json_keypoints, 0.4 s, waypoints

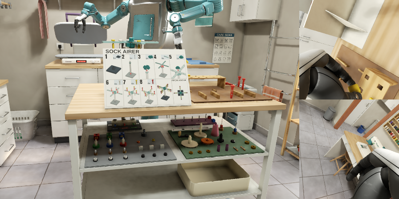R 377 -421 1235, 5 0 -100, 100 0 5, 27, tips 15 18 124, 15 76 125, 6 44 75. L 272 424 1098, -36 9 -93, -79 -56 25, 5, tips 16 -32 124, 17 -60 125, 6 -45 63. Base. Camera 1550 1126 1208, -78 -57 -27, -59 80 2
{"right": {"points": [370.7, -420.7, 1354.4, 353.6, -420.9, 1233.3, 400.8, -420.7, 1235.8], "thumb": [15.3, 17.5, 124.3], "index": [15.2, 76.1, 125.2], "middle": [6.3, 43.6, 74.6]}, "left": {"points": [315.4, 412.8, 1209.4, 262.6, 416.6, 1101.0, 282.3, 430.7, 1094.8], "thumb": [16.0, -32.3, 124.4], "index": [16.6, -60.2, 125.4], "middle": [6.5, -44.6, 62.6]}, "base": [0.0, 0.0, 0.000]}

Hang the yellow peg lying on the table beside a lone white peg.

{"right": {"points": [370.5, -420.8, 1354.4, 353.6, -420.9, 1233.3, 400.4, -420.7, 1235.9], "thumb": [15.4, 17.4, 124.3], "middle": [6.3, 43.6, 74.8]}, "left": {"points": [358.4, 357.8, 1314.0, 320.7, 345.4, 1200.3, 339.8, 348.5, 1195.4], "thumb": [17.4, -43.4, 121.3], "index": [17.9, -49.1, 121.8], "middle": [6.4, -44.7, 62.7]}, "base": [-0.1, 0.0, 0.000]}
